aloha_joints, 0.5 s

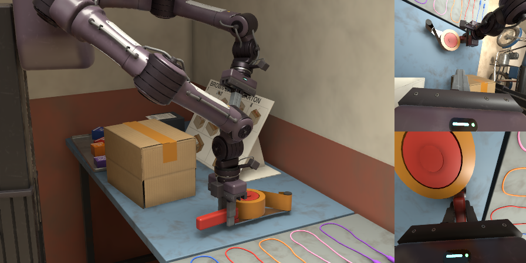R joints 52 34 -89 67 -59 -21 -89, 469 -224 851, -1 -2 -100, 43 -90 2, 22. L joints 84 12 -100 53 -71 35 71, 536 -9 1090, -30 -47 -83, -82 -32 48, 0. Torso joints 939. Base. Camera 162 -1506 1511, 17 94 -30, 98 -18 -1
[1.459, 0.203, -1.742, 0.931, -1.232, 0.609, 1.232, 0.00, 0.915, 0.597, -1.548, 1.166, -1.031, -0.360, -1.550, 0.20, 0.939, 0.000, 0.000, 0.000]

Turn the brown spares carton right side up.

[1.459, 0.202, -1.743, 0.928, -1.233, 0.611, 1.231, 0.00, 0.894, 0.580, -1.557, 1.125, -0.980, -0.347, -1.581, 0.00, 0.939, 0.000, 0.000, 0.000]
